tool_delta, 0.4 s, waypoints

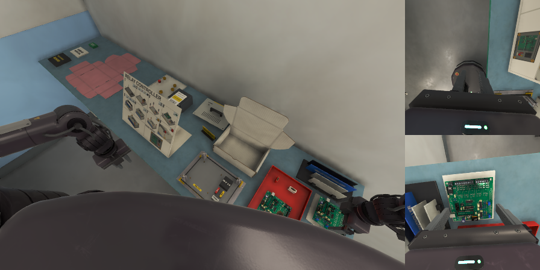R 546 678 36, 0 100 0, -63 0 -77, 110. L -334 593 230, 0 100 0, 73 0 69, 30. Base. Head 10 58. Camera 741, 0 85 53, 100 0 0

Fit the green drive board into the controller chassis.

R500500528500500500500 L500500500500500500500 B500500500 E500500
